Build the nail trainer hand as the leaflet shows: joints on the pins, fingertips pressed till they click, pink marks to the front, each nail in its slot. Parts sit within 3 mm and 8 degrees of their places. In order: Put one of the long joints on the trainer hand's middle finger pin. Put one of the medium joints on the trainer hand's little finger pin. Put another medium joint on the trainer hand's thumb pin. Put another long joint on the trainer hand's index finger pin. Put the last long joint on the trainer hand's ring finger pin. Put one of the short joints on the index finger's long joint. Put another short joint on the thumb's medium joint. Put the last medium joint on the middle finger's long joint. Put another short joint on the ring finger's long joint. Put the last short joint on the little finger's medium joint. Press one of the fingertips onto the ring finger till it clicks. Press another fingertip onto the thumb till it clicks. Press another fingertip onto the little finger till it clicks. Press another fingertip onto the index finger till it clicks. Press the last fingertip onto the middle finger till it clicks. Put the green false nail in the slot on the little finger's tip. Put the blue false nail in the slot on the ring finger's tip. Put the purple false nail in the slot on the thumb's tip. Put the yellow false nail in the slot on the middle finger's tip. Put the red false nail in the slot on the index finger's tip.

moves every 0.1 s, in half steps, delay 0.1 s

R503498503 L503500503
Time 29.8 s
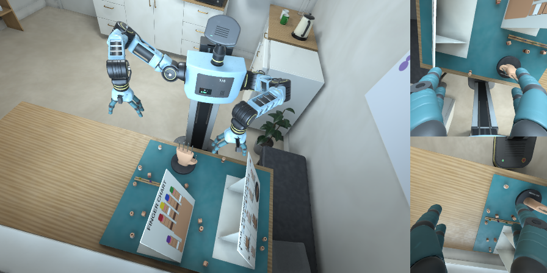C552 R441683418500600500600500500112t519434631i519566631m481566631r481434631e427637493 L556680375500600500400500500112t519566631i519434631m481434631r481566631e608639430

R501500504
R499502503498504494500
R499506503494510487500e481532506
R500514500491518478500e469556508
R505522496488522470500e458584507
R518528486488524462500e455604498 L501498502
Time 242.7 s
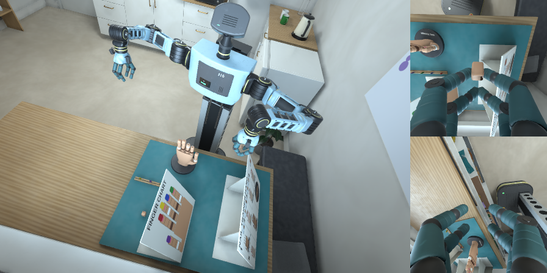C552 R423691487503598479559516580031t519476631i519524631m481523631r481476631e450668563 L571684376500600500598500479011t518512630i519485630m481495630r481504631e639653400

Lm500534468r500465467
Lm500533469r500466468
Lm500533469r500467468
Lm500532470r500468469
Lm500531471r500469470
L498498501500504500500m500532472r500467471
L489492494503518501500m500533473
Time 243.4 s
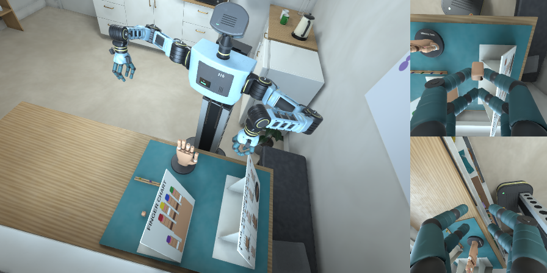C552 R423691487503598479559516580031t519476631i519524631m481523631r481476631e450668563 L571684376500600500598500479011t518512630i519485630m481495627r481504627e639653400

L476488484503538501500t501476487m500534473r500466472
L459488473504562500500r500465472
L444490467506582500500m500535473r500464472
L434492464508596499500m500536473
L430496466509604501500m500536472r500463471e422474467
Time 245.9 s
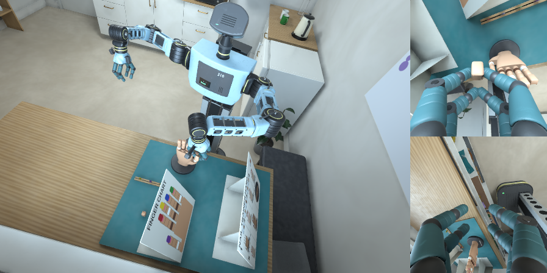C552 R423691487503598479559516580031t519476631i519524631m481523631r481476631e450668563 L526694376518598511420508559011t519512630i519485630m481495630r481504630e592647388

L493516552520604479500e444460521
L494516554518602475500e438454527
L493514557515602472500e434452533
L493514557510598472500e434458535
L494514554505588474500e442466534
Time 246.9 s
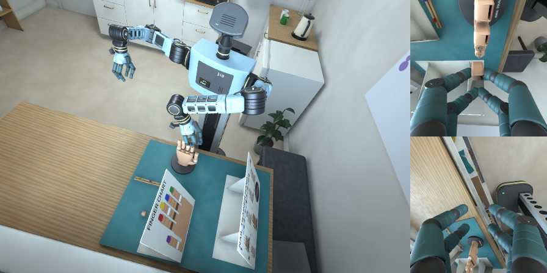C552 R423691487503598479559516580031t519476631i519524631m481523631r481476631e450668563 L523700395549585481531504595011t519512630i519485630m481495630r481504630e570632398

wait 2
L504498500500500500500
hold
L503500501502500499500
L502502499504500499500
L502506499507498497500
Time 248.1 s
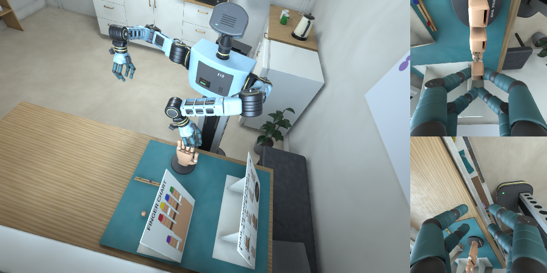C552 R423691487503598479559516580031t519476631i519524631m481523631r481476631e450668563 L523703395551585485532497595011t519512630i519485630m481495630r481504630e569634398

hold
L503502501
hold
hold
L503506501
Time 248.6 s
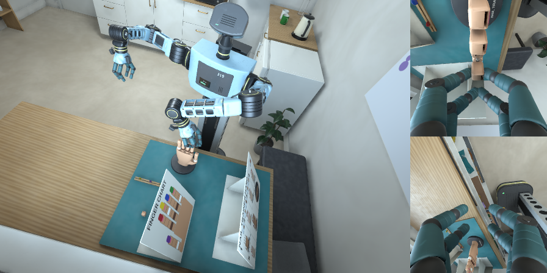C552 R423691487503598479559516580031t519476631i519524631m481523631r481476631e450668563 L523704395551585485532498595011t519512630i519485630m481495630r481504630e568635398

L503510501502502499500
L503516501
L503518501
L503520501
L503520501
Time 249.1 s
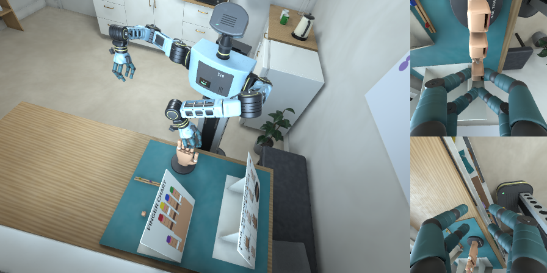C552 R423691487503598479559516580031t519476631i519524631m481523631r481476631e450668563 L523705395551585485533497594011t519512630i519485629m481495630r481504630e568636398

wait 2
L501506502
L501502502
L501498502
L501496502
hold
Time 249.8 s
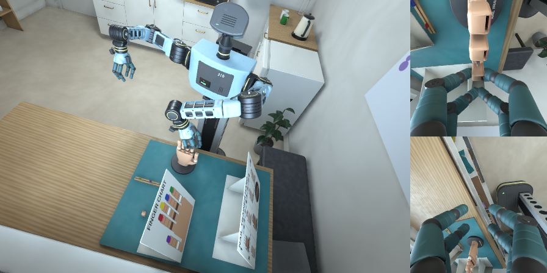C552 R423691487503598479559516580031t519476631i519524631m481523631r481476631e450668562 L523706394551585485533497594011t519512630i519485629m481495630r481504630e568636398

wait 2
Lt500487494i501523488m500522487r500478486
Lt499500500i500501500m500499500r500499500
L501498504t500502500i500498500m500498500r500502500
Lt500504500i500496500m500496500r500504500
Lt500510500i500490500m500486500r500516500
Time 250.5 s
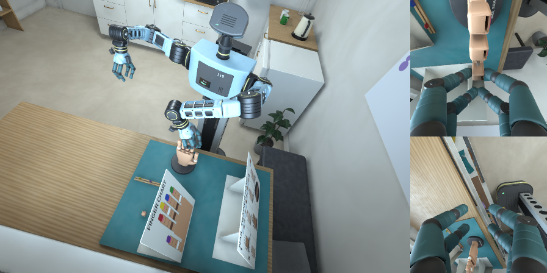C552 R423691487503598479559516580031t519476631i519524631m481523631r481476631e450668563 L523706395551584485533497594015t518514630i519483630m481492631r481506631e568636398

Lt500511500i500487500m500485500r500516500
Lt500507500i500490501r500514500
Li500498501m500493500
L504490499t500500501i500504501r500504500
L504476499
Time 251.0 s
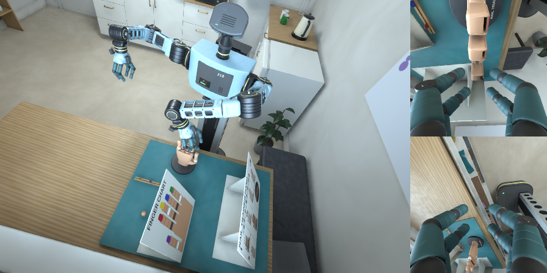C552 R423691487503598479559516580031t519476631i519524631m481523631r481476631e450668563 L523706395551584485533497594037t519524630i519471631m481478631r481522631e568636398

L504458499
L504442500e504468511
L504440500e503458518
L503448501e499460520
L503464501e498474516
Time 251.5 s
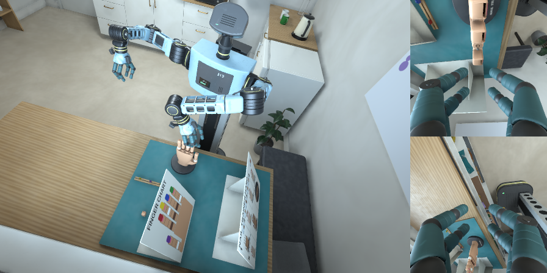C552 R423691487503598479559516580031t519476631i519524631m481523631r481476631e450668563 L523697394551585485533497594032t519524631i519476631m481477631r481524631e569631399

hold
hold
hold
hold
hold
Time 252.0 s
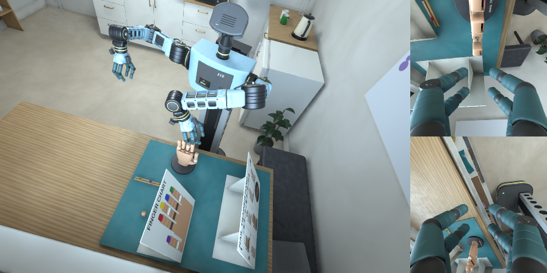C552 R423691487503598479559516580031t519476631i519524631m481523631r481476631e450668563 L523693394551584485533497594032t519524631i519476631m481477631r481524631e570628401

hold
hold
L504498500
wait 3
B500499499
B503492490
B508480473
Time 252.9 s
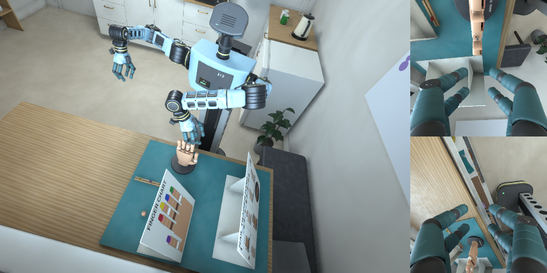C552 R423691487503598479559516580031t519476631i519524631m481523631r481476631e450668563 L523693394551585485533497594032t519524631i519476631m481477631r481524631e570627401

L497500503 B512467455
B514457443
B515453439
B515456442
B512464452
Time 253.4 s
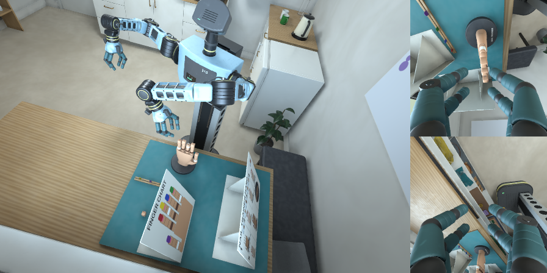C552 R404692512500598479571515569031t519476631i519524631m481523631r481476631e444668582 L488693404548584477548496588032t519524631i519476631m481477631r481524631e535628403

B508476468
B504489485
B506492487
B513483473
B521471455
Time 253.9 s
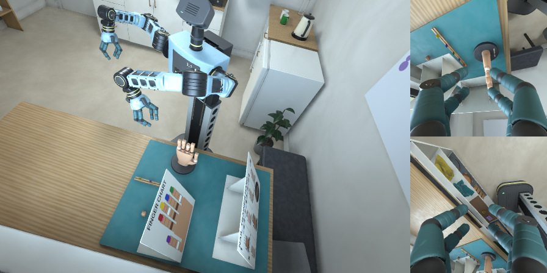C552 R396691530497598479578516560031t519476631i519524631m481523631r481476631e441668596 L467693414545585472558497582032t519524631i519476631m481477631r481524631e513627407

B526462443
B527459439
B526462442
B521470453
B513481470
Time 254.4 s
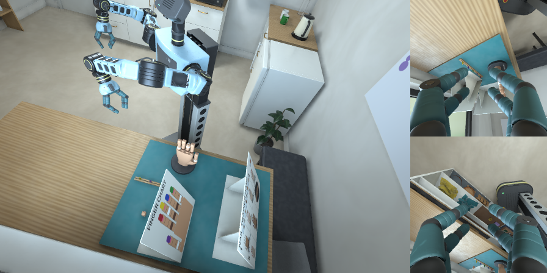C552 R378692561494598479589515544031t519476631i519524631m481523631r481476631e439668615 L425693433540584463572496569032t519524631i519476631m481477631r481524631e471627417

hold
hold
hold
hold
hold
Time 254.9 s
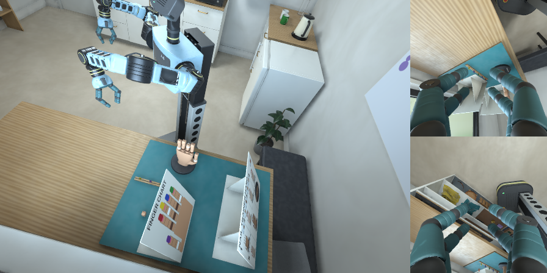C552 R378691568491598480591516539031t519476631i519524631m481523631r481476631e439668620 L419693437537585461576497565032t519524631i519476631m481477631r481524631e461627420

hold
hold
hold
hold
hold
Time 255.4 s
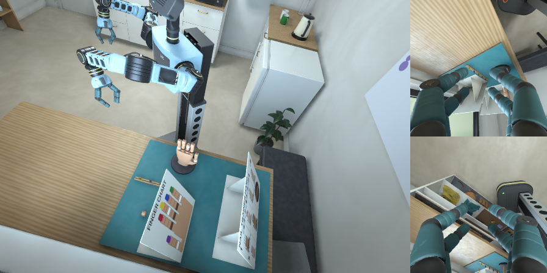C552 R377691568492598480591516539031t519476631i519524631m481523631r481476631e439668620 L417693438537584461576497565032t519524631i519476631m481477631r481524631e461627420

hold
hold
E511499
E535498
E569496
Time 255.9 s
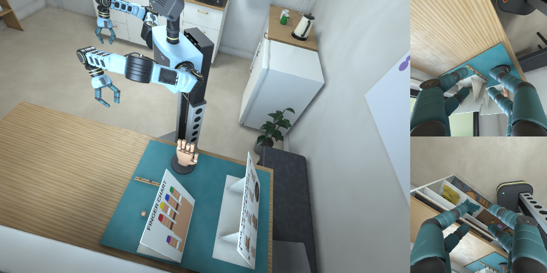C552 R377691568492598480591515539031t519476631i519524631m481523631r481476631e439668620 L417693438537584461576497565032t519524631i519476631m481477631r481524631e461627420

E602493
E627492
E638491
E636491
E619492
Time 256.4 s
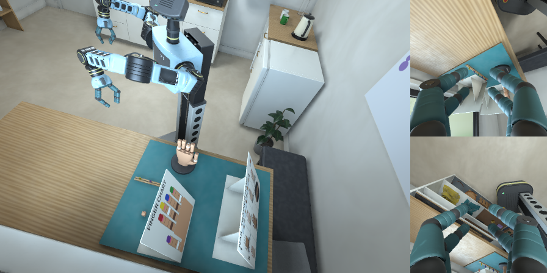C552 R377691568492598480591516539031t519476631i519524631m481523631r481476631e439668620 L417693438537584461576497565032t519524631i519476631m481477631r481524631e461627420

E589494
E553496
hold
hold
hold
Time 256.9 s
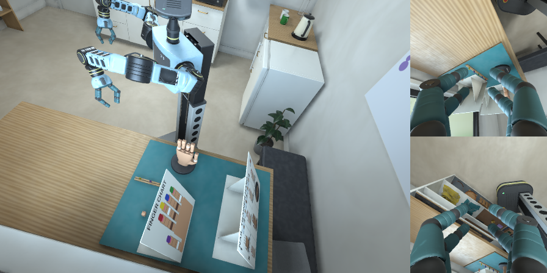C552 R377691568492598480591516539031t519476631i519524631m481523631r481476631e439668620 L418693438537584461576497565032t519524631i519476631m481477631r481524631e461627420

hold
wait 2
L512500479502498502500
L520504456504494502500
L535514423506490504500
L545526397507486507500
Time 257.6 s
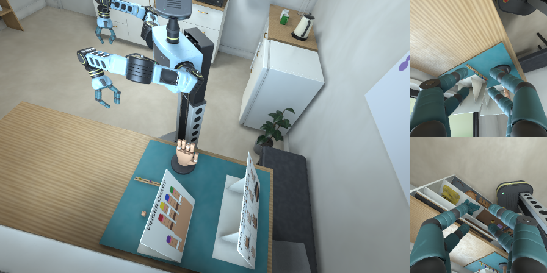C552 R377691569492598480591516539031t519476631i519524631m481523631r481476631e439668620 L419693435537585462575497566032t519524631i519476631m481477631r481524631e463627418

L553538376507482511500e577510416
L558544364507478511500e585514417
L562546361507476511500e591520423
L562548361507476511500
L562548361507476511500
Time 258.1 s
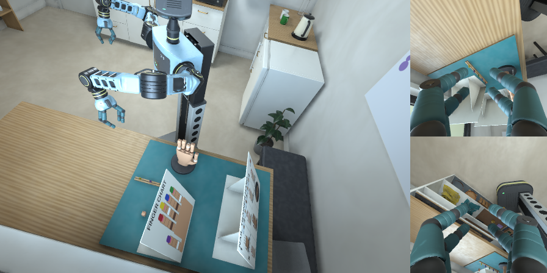C552 R377691568492598480591516539031t519476631i519524631m481523631r481476631e439668620 L429701410535589472566497575032t519524631i519476631m481477631r481524631e478630401

L560550361505476510500e587550441
L560550361503474510500e580554451
L560550361501474508500e576564458
L562550361501474508500
L562550361499474506500e554556476
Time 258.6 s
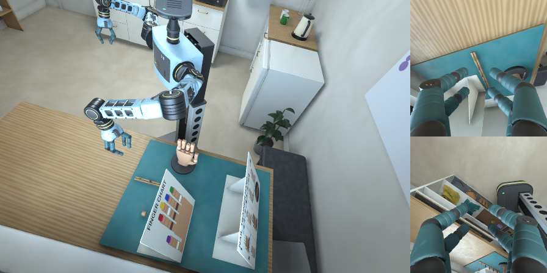C552 R377691568492598480591516539031t519476631i519524631m481523631r481476631e439668620 L441712381533593483551498586032t519524631i519476631m481477631r481524631e497640389

L564552363498476504500e542550483
L567554367498476502500e527546488
L571558372498478502500
L575562378496478502500
L578566382496482502500
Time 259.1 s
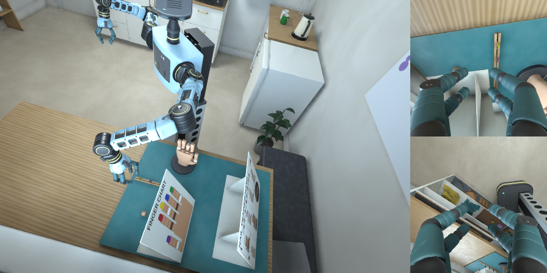C552 R377691568492598480591516539031t519476631i519524631m481523631r481476631e439668620 L454723353533594490535498594032t519524631i519476631m481477631r481524631e505651385

L580568388496486502500
L573564402
L563558417
L545546438
L532534457
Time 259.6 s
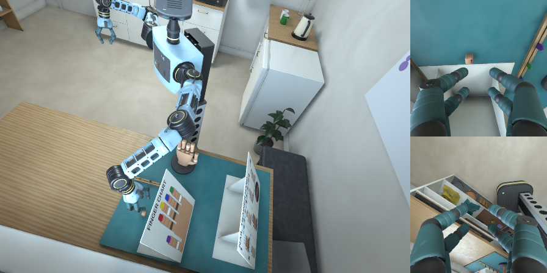C552 R377691568492598480591516539031t519476631i519524631m481523631r481476631e439668620 L470737331533594493525499597032t519524631i519476631m481477631r481524631e504659384

L516520475498500500500
hold
hold
hold
hold
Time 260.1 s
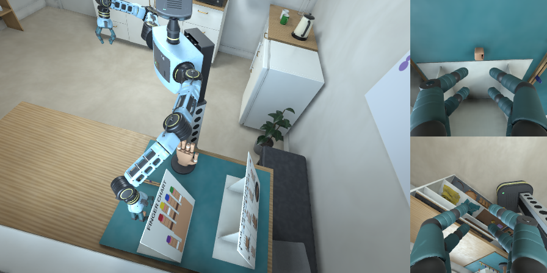C552 R377691568492598480591516539031t519476631i519524631m481523631r481476631e439668620 L474742325533594492525499597032t519524631i519476631m481477631r481524631e501664385

hold
hold
L500498502
L500498504
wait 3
L500514502
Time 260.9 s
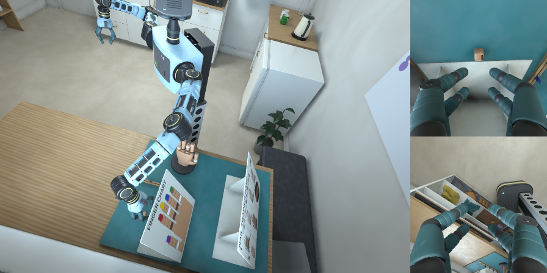C552 R377691568492598480591516539031t519476631i519524631m481523631r481476631e439668620 L473742325533594492525500597032t519524631i519476631m481477631r481524631e501663385

L500532502
L500548502
L502554502
L502548502
L502538502498500502500
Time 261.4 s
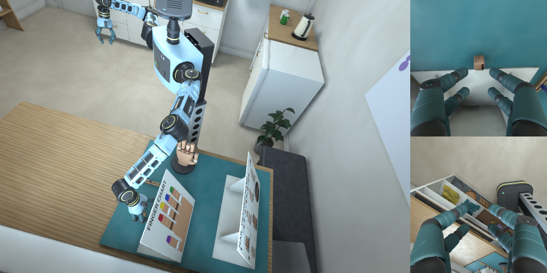C552 R377691568492598480591516539031t519476631i519524631m481523631r481476631e439668620 L473750325533594492525499597032t519524631i519476631m481477631r481524631e498668386

L502522502
hold
hold
hold
Lt500494500i500505500m500504500r500495500
hold
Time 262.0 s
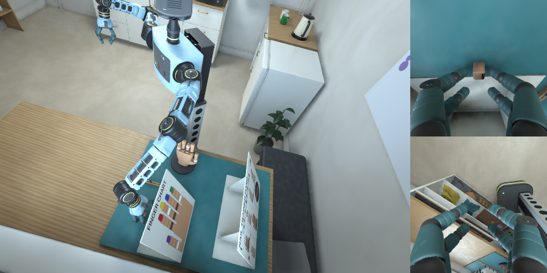C552 R377691568492598480591516539031t519476631i519524631m481523631r481476631e439668620 L473754325533594491525500597032t519524631i519476631m481477631r481524631e496671387

Lt500494499i500505500
Lt500494499i500505500m500504500r500496500
Lt500495500i500505500m500504500r500496500
Lt500496500i500505500r500496500
Li500502500m500504500r500496500
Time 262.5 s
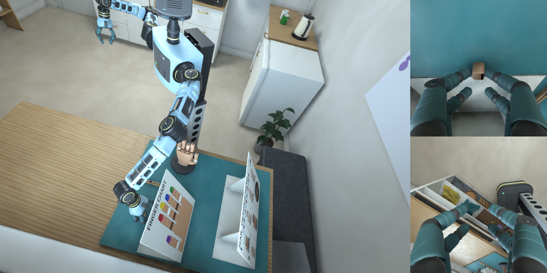C552 R377691568492598480591516539031t519476631i519524631m481523631r481476631e439668620 L473754325533594491525500597017t519516631i519483631m481482631r481518631e496671387

Lt500501500i500500499m500504501r500496501
Lr500496501
L502500500m500504500r500495500
Lm500505500r500494500
Li500499501m500506500r500494500
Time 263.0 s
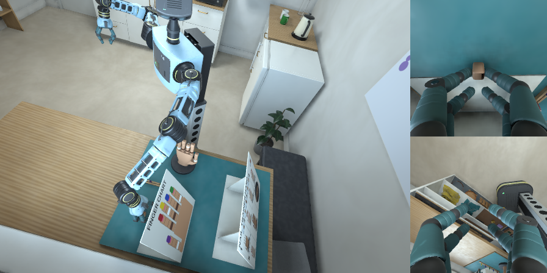C552 R377691568492598480591516539031t519476631i519524631m481523631r481476631e439668620 L473754325533594491525500597017t519516631i519483631m481487631r481512632e496671387

Lm500505500r500494500
Lm500505500
Lt500494498i500509497m500508496r500491496
Lt500482492i500526488m500524486r500476485
Lt500499500i500502499m500503499r500497499
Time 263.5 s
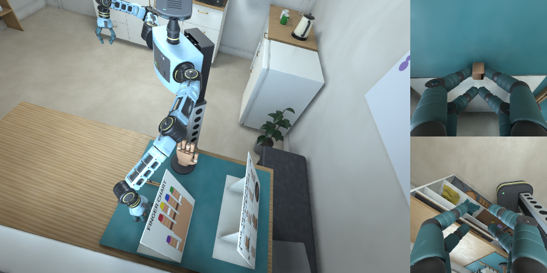C552 R377691568492598480591516539031t519476631i519524631m481523631r481476631e439668620 L473754325533594491525500597016t519515631i519483631m481493631r481506632e496671387

Lt500489496i500518493m500518491r500481490
Lt500480489i500533481m500532478r500468477
Lt500472483i500541471m500539467r500460466
L500494502t500473484i500540472
L496476504
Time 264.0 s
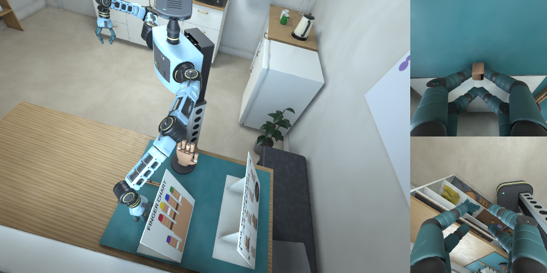C552 R377691568492598480591516539031t519476631i519524631m481523631r481476631e439668620 L473754325533594491525500597011t519512630i519485631m481495631r481504631e496671387

L494454503m500538468
L490436505t500475486
L492434505
L502454502
L514480499
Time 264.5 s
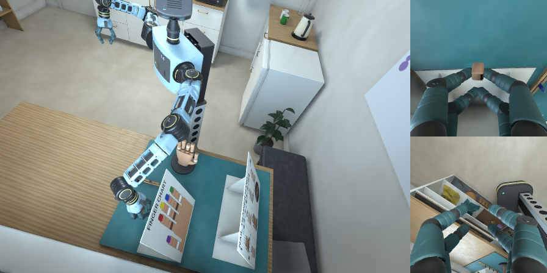C552 R377691568492598480591516539031t519476631i519524631m481523631r481476631e439668620 L471745325533594491525501597011t519512629i519485631m481495630r481504631e499665385

L516496497
hold
hold
hold
L502498502
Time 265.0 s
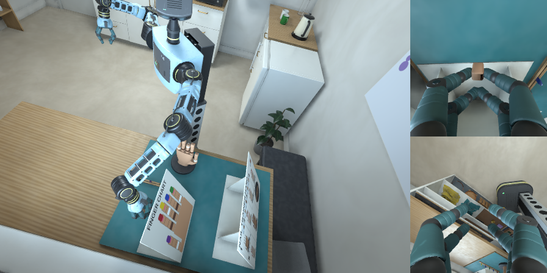C552 R377691568492598480591516539031t519476631i519524631m481523631r481476631e439668620 L473743325533594491525500597011t519512629i519485631m481495630r481504631e501664385

hold
L501490508
L500474522
L496452546500502502500
L494432574502504504500
L489420601503506508500
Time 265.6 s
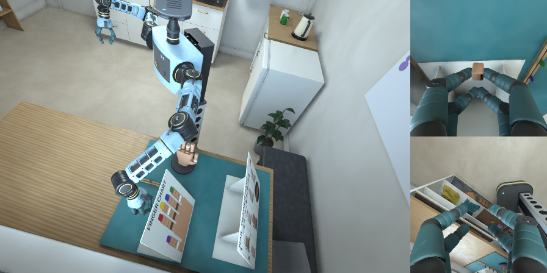C552 R377691568492598480591515539031t519476631i519524631m481523631r481476631e439668620 L472738329532594491526501597011t519512629i519485631m481495630r481504631e506661384

L484418621505508510500
L477418631507510515500
L471418632509512517500
L467414630511514517500
L469410626511514517500
